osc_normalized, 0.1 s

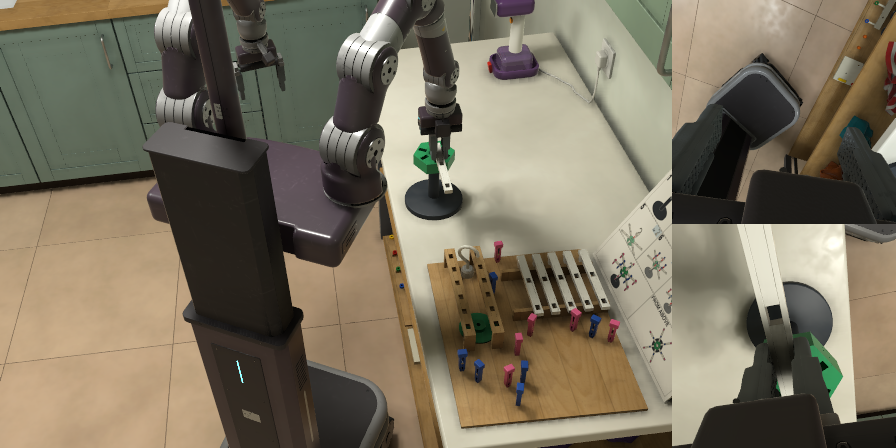R 383 -263 208, 0 1 -100, -46 89 0, 17. L 412 220 273, 0 0 -100, 64 -77 0, 94. Base. Camera -1031 -707 1363, 65 34 -68, 40 -91 -7

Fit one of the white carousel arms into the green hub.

[-0.002, 0.001, -0.020, -0.003, 0.007, 0.007, 1.00, 0.000, 0.000, 0.000, 0.000, 0.000, 0.000, -1.00, 0.000, 0.000, 0.000]
